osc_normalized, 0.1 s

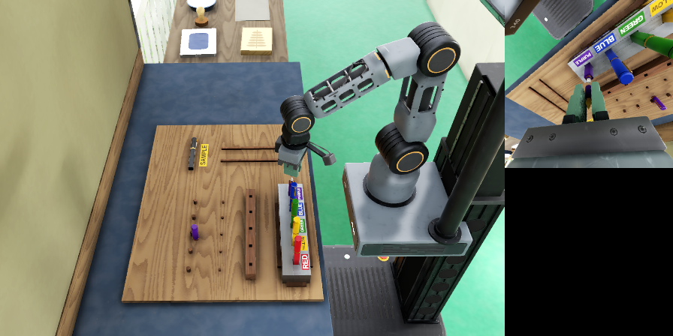R 364 67 157, 1 0 -100, 41 91 0, 12. Base. Camera 466 934 1088, 0 -68 -73, -100 0 -1

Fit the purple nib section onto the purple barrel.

[-0.001, 0.000, -0.038, 0.000, 0.000, 0.000, 0.83, 0.000, 0.000, 0.000]
